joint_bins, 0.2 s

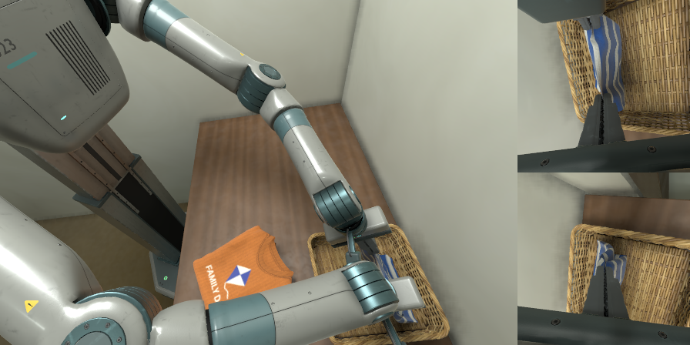R joints 64 17 -82 51 -115 48 105, 845 -121 135, 41 20 -89, -82 -34 -46, 2. L joints 60 0 -78 52 32 -71 -10, 795 -5 134, 45 12 -89, -82 -34 -46, 3. Torso joints 907. Base. Camera 657 -276 764, -29 54 -79, 94 33 -12

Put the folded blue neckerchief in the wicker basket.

126 129 126 131 127 132 130 0 124 128 129 129 130 128 128 0 128 128 128 128
